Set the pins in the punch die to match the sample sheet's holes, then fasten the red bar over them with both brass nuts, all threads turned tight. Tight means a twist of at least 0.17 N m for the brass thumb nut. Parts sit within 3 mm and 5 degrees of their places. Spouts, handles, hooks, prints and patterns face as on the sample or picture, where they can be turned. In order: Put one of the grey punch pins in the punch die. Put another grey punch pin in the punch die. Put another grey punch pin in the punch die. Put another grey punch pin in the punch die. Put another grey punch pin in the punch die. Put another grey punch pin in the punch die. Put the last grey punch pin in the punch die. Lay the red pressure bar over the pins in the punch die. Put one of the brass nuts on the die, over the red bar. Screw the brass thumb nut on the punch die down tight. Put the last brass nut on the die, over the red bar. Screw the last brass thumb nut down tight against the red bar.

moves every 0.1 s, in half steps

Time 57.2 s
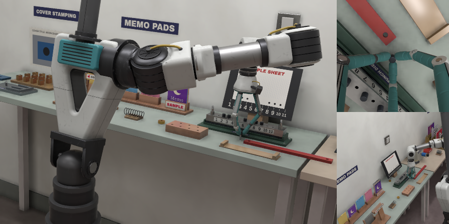C516 R569625638500600500401500516008t500489698i508505699m491505699e584536551

Ri481489491m519489491
R500490500
R502476501
R517456506500502500500
R536440513500506500500
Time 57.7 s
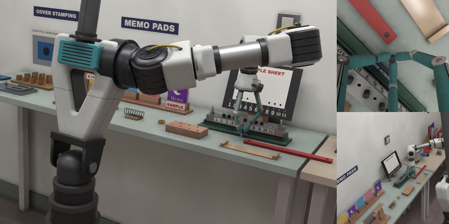C516 R570622638500600500401500516007t500490698i508505699m492505699e583536551

R561432524500510500500
R585436530500512500500e494482521
R596446534501512498500e494482528
R594462534501510498500
R577482528501508498500
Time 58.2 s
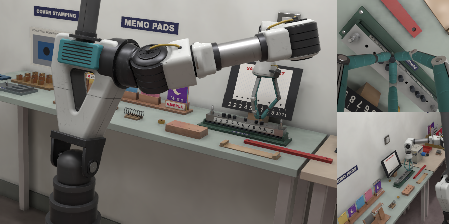C516 R587611644500600500403500523007t500490698i508505699m492505699e582532555

R553502519
R528510510
R511508504
hold
hold
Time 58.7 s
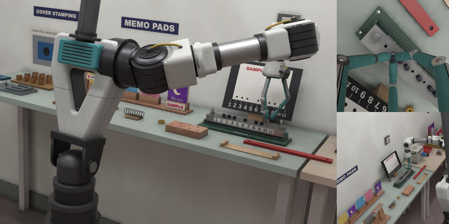C516 R594612647500600500403500525007t500490698i508505699m492505699e582533558

hold
hold
R494502500
R494508500
R494514500
R496518499
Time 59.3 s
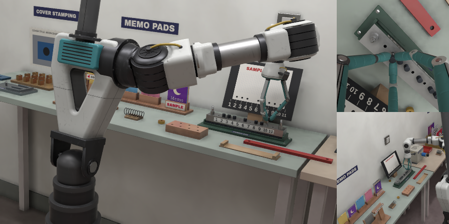C516 R594614647500600500403500525007t500490698i508505699m492505699e582533558

R498522499
R498524499t500511496i486492494m514491494
R498518499t500504499i495497498m505497498
R498510499t500499500i501500500m499500500
Rt500499500i501501500m499501500
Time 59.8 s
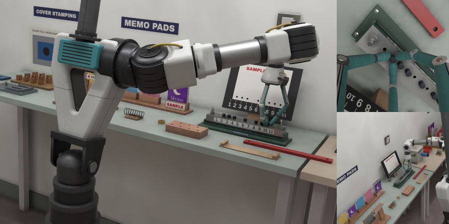C516 R594618647500600500403500525010t500488699i509506699m490506699e583535558

Rt500498500i501501500m499501500
Rt500498500i502501500m498501500
Rt500497500i502501500m498501500
Rt500498500i502501500m497501500
Rt500498500i503501500
